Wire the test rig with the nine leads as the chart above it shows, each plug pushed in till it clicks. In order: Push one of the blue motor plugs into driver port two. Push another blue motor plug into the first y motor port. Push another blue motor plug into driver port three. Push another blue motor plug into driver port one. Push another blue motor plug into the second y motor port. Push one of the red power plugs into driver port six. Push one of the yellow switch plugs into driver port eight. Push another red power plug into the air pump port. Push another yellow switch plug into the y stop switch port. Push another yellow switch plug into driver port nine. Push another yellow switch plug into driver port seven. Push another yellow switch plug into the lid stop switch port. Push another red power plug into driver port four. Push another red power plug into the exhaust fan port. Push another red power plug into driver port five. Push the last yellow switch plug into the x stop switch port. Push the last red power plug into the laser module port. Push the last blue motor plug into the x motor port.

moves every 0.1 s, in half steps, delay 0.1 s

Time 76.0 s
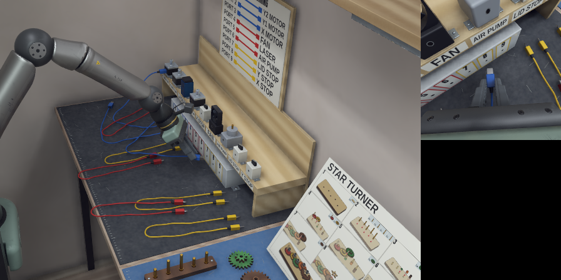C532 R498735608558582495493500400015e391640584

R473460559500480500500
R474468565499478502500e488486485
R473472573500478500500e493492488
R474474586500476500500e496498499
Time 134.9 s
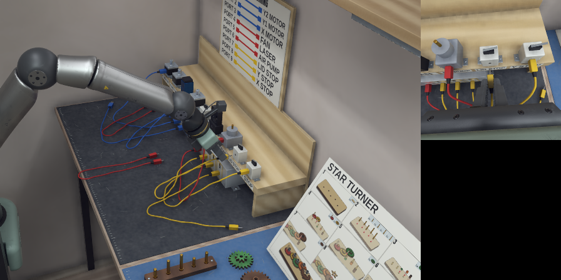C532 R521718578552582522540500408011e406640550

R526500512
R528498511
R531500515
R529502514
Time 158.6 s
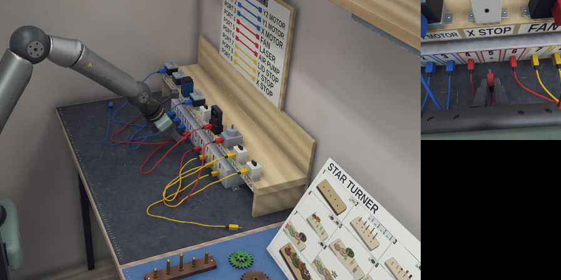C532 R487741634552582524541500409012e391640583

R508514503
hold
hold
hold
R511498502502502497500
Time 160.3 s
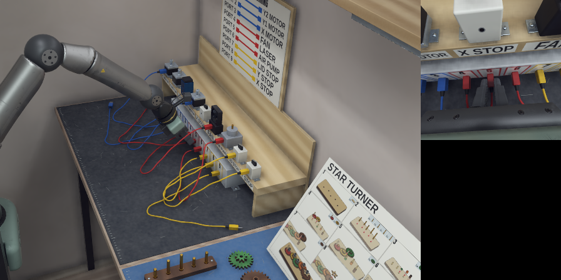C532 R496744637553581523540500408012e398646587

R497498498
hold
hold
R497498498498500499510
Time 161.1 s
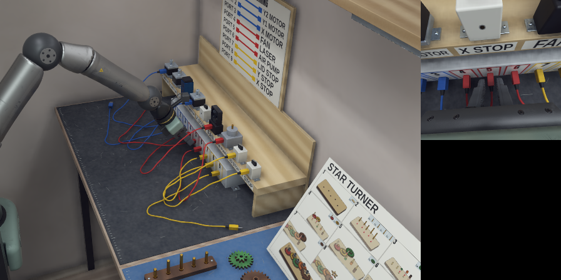C532 R496744637555580524540500408022e397646588

R493488496
R488474492500502500500
R480450482500504500500
R474428474500506500500
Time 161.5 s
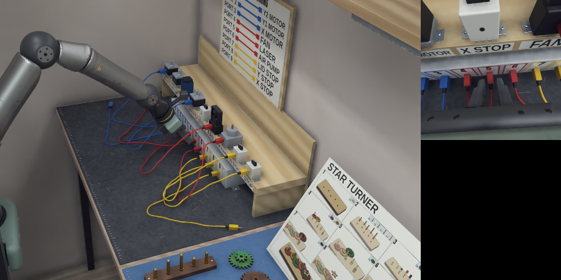C532 R494739635555580523539500408022e393642586

R473422468500508500500
R479430470499508502500
R486442467499506502500
R491454463500506500500
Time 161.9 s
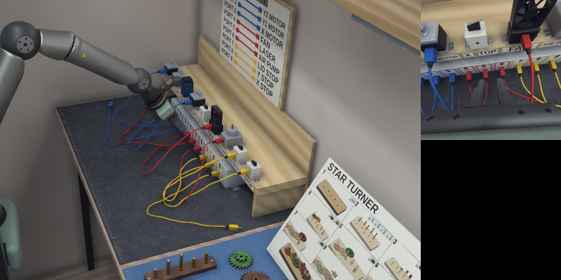C532 R489725629556580520534500406022e385635581

R496466459500506500500
R502472456499508502500
R511478447499508502500
R512486441500506500500
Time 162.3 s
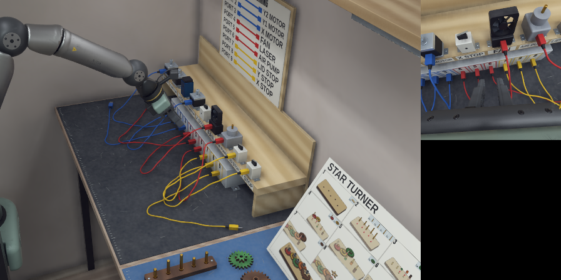C532 R488716620557581518530500404022e380631575

R519494431500506500500
R524502423500508500500
R530506410500510500500
R534506398500510500500
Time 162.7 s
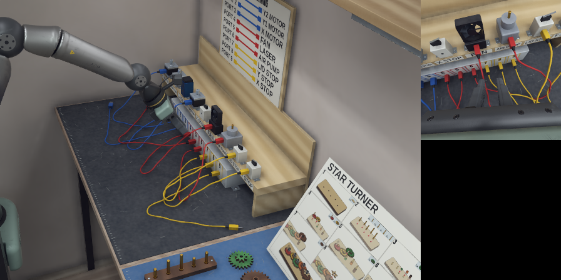C532 R492715605557581514524500403022e381630570

R534508393499510502500
R534508393499510502500
R536508394500510500500
R537508393500512500500e529506459
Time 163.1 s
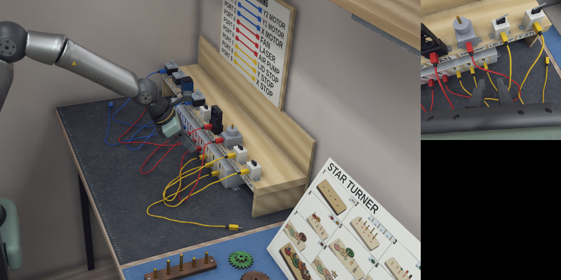C532 R499716582558581510517500401022e385630562

R535508396500512500500e528508461
R533508402500510500500
R529510419500508500500
R526512431500508500500
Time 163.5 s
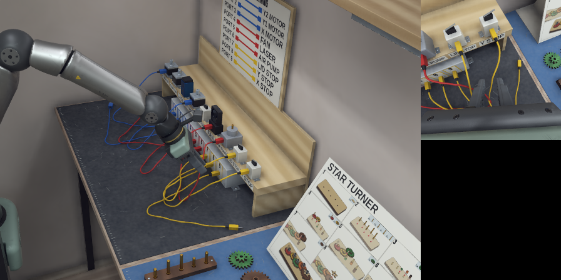C532 R508718557558581505508500400022e393632553

R525518444499506502500
R527522451499506502500
R529530459500508500500
R532534466500508500500
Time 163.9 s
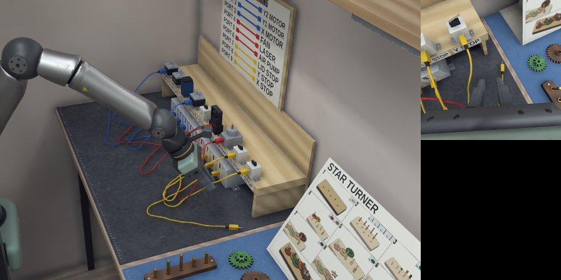C532 R513722546558582502504500400022e398635550

R534542474500506500500
R536548478500506500500
R537556484500508500500
R537560491500508500500
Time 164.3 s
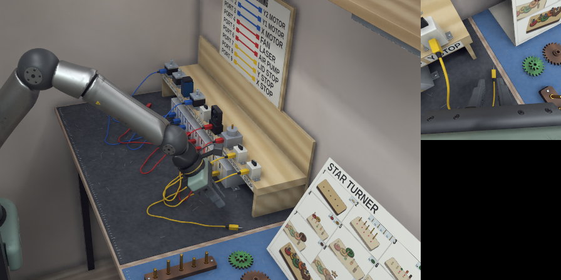C532 R521731540557582499498500400022e407641549

R529548495
R521532497500502500500
R510514499
hold
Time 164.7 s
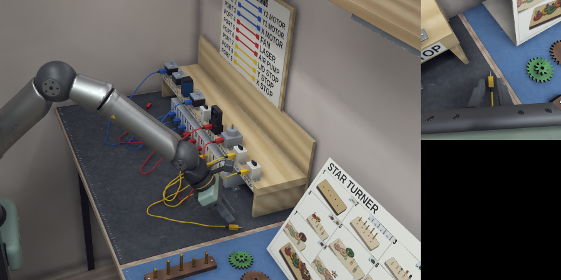C532 R527742538557582497494500400022e416649550

hold
hold
hold
hold
R498502499
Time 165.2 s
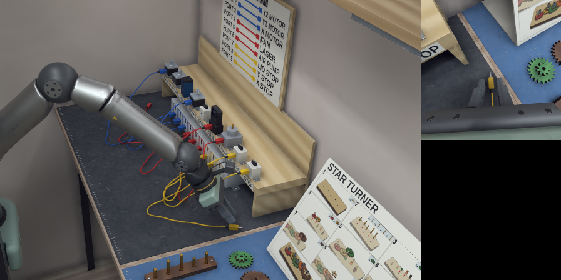C532 R527742538557582497494500400022e416649550

hold
hold
hold
R500514500
R502528501498498499500
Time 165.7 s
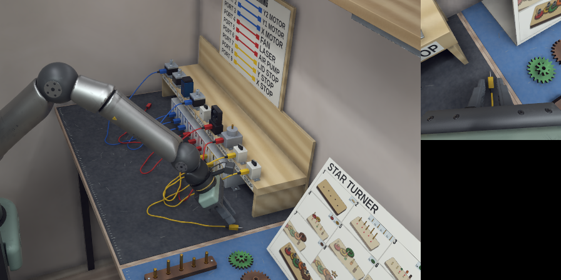C532 R527742538557582497494500400022e416649550

R502534501498496499500
R502530501
R500518500
hold
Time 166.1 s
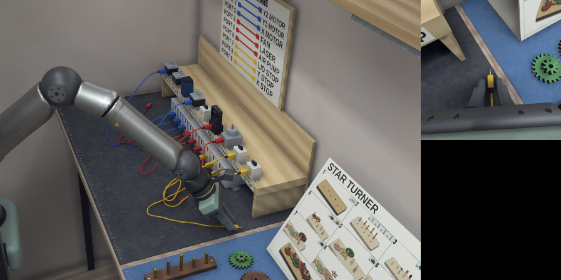C532 R528749538557582497496500400022e418651549

R500500500
hold
hold
hold
R500500500500500500478
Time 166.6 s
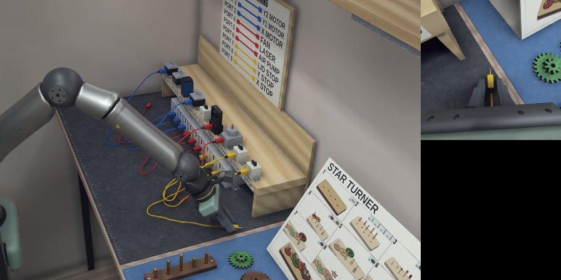C532 R528749538558582497496500400022e419652549

hold
hold
hold
R500492500
R497480501
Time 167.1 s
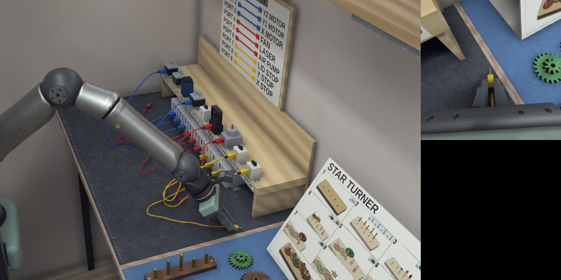C532 R528749538558582497496500400011e419652549

R489464502500498500500
R474448507500496500500
R458434509500494500500
R447422511500490500500
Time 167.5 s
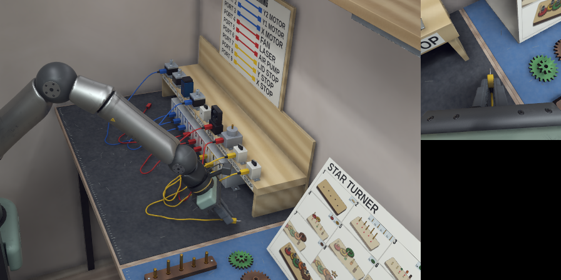C532 R524740539558582499498500400011e411644548

R446422513500490500500
R452432514502492501500
R462446518502494501500
R467454521499494502500
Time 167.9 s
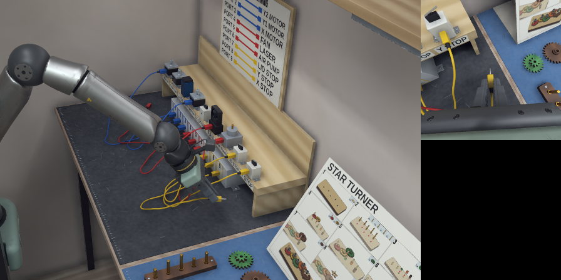C532 R513724542558582503505500400011e397634547

R471460529499492502500
R474466536500492500500
R477472542500494500500
R480476549500494500500
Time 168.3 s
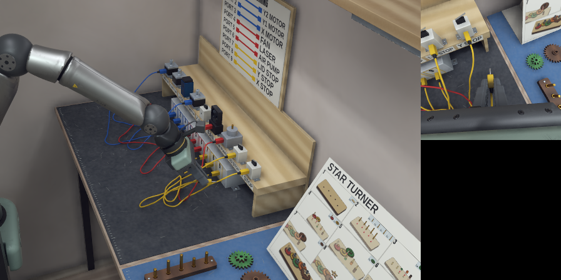C532 R507716548557582505509500400011e391631549

R484482557500494500500
R486488565500494500500
R488492581500492500500
R488492595500490500500
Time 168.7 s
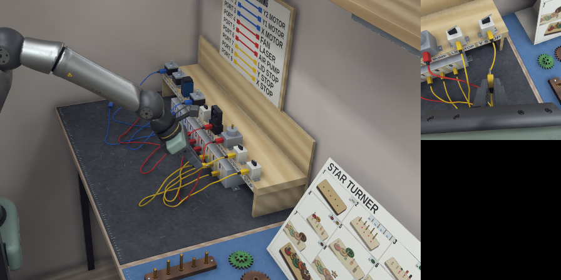C532 R503712563557582508515500401011e386629554

R487490604500490500500
R486492608500490500500
R486492608500490500500
R486492608500490500500
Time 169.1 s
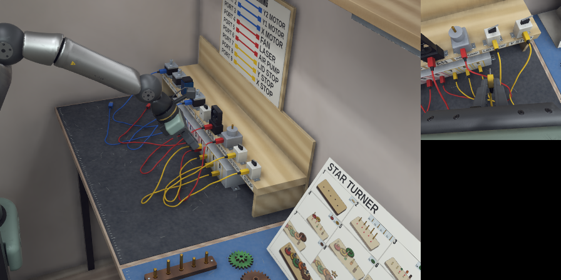C532 R500710583556582512521499402011e384629559

R487492604502490501500
R486492598502490501500
R487496589500490500500
R487504582501490498500
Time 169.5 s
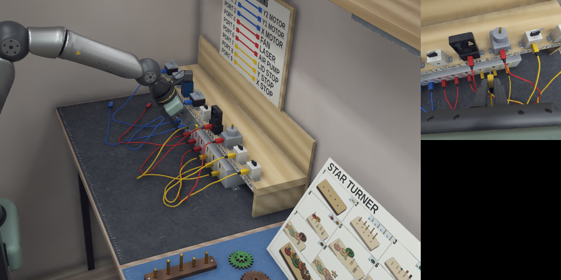C532 R497709606555582516529500404011e384630567

R488512576501492498500e509512523
R489518572500492500500
R488526569500492500500
R487534568500492500500
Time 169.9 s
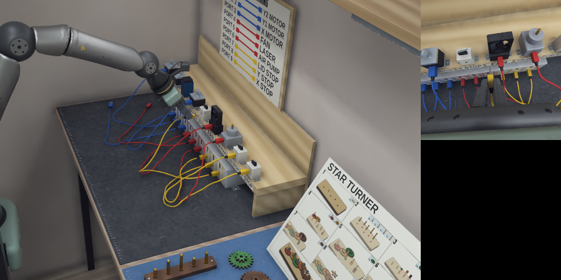C532 R494711623554582520535500406011e386633573

R490532556500494500500
R493526536500496500500
R495514518
R497506508
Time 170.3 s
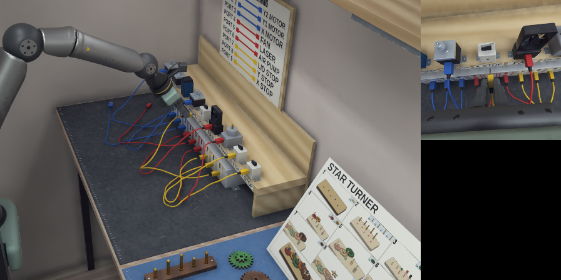C532 R492717635553582522539500408011e388637579

hold
hold
hold
hold
R513500502
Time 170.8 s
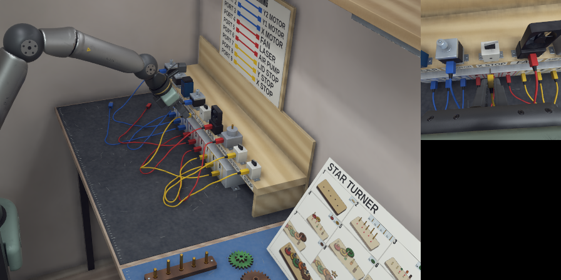C532 R492718636553582522539500408011e388637580

R527498503
R528500504
R523500508
R526500512
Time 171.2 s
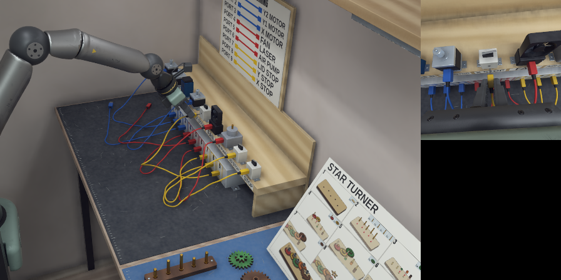C532 R496718637553582522539499408011e391639581

R527500513
R530500513
R532502514
R527502510
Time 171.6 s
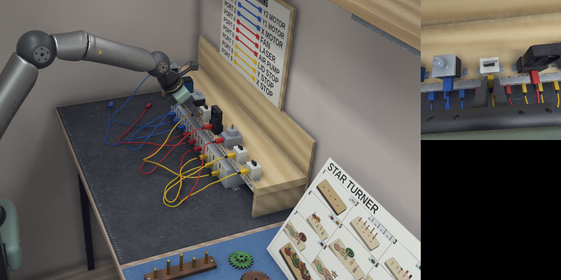C532 R500718639551583521539499408011e396643583

hold
R517500507
R508500503
R503500502
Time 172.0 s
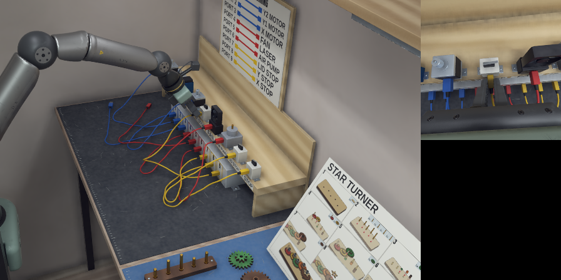C532 R500718639551583521540500408011e396643583

R500500500
hold
hold
R500500500501500498512
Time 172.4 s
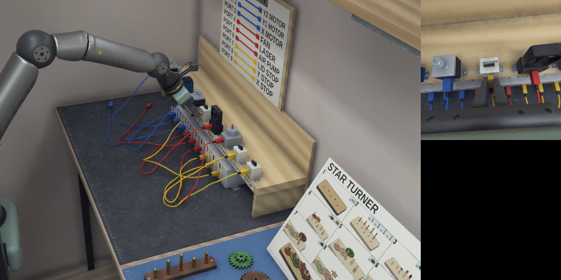C532 R500718639553582522540500408011e395642582

hold
hold
R500500500
R498498499
R494490498
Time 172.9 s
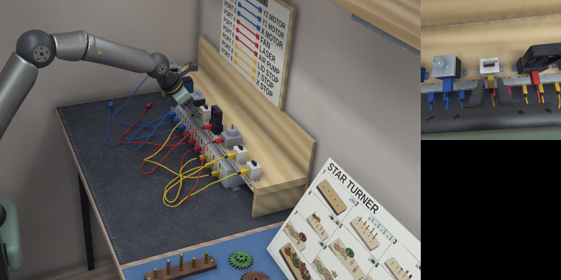C532 R500718639553582523540500408023e395642582

R486480500500498500500
R477474509500494500500
R469472522500490500500
R456476541500484500500
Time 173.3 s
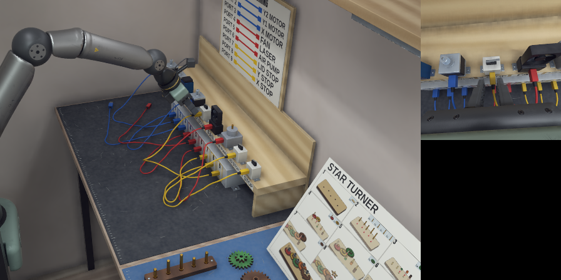C532 R496714640552582524542500409023e391639581

R450476554500478500500
R452482555500478500500
R458488549500482500500
R462496547500482500500
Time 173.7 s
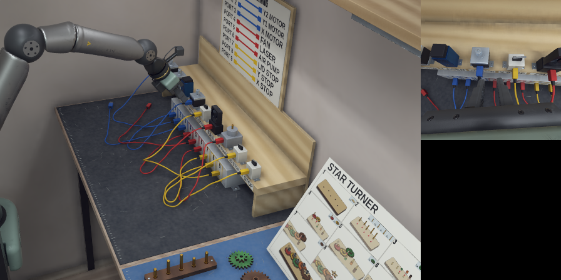C532 R487709650549581531554500416023e388637580

R465502546502482501500
R466510547502482501500
R465516549500482500500
R467524550500480500500
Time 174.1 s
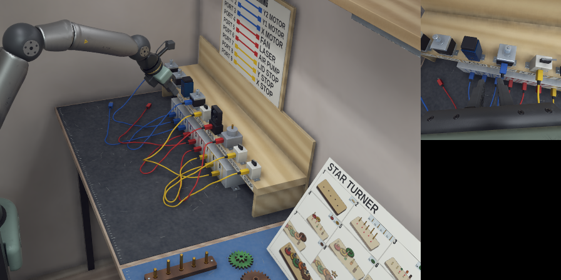C532 R479710660544581538565500424023e388637581

R469530551500480500500
R468540556499478502500
R463550564499476502500
R461558570500474500500
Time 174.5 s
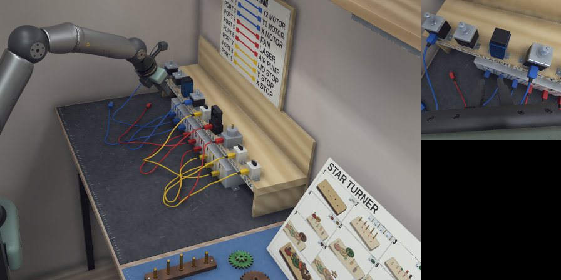C532 R472716672537582544576500435023e390640584

R457562577500470500500
R457564580500468500500
R458562578502470501500
R460558572502472501500
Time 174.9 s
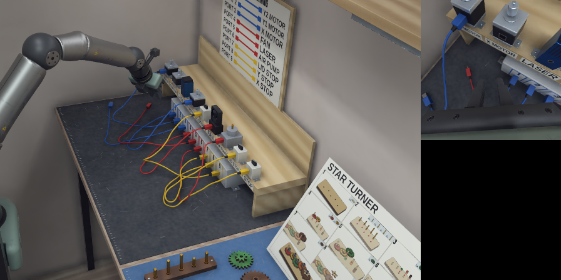C532 R462732691525582551590500456023e398651594

R464550562501476498500
R475536546501482498500
R484522528500488500500
R495508511
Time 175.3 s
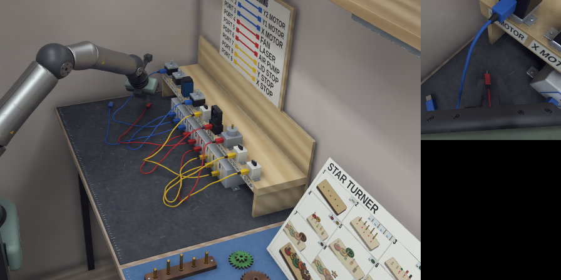C532 R455741702517582555596500471023e402658598

hold
hold
R500500500
hold
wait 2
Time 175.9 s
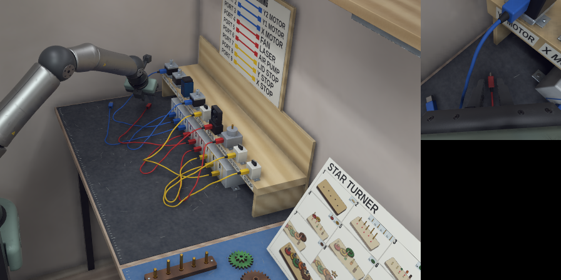C532 R454742704516582555596500473023e402660599

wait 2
R502516501
R501530503502498501500
R501536503
R502532501
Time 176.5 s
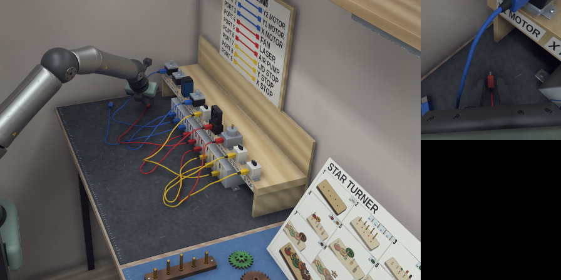C532 R454746704515582556596501473023e404661600

R500520500
hold
hold
hold
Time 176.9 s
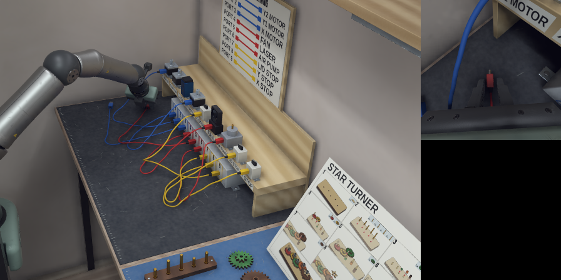C532 R455750704515582556596501473023e405663600

R500500500500500500477
hold
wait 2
R500498500
R500488500
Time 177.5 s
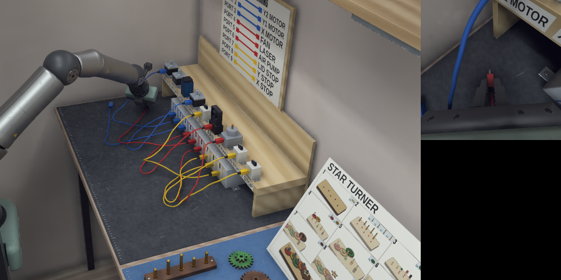C532 R455750704515582556596501473012e405663600

R501476498500502500500
R506466494500510500500
R509458489500518500500
R514452483498524499500e468466498
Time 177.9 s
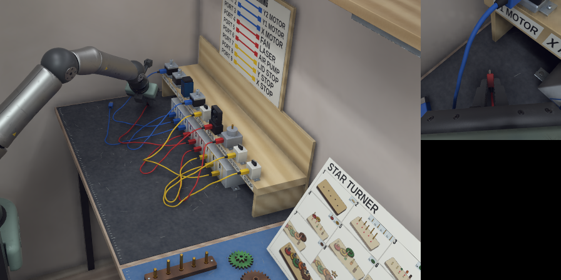C532 R455745704517582555595501470012e403661600

R517446478498530499500
R522446474500534500500
R521450471500534500500
R525456466500534500500
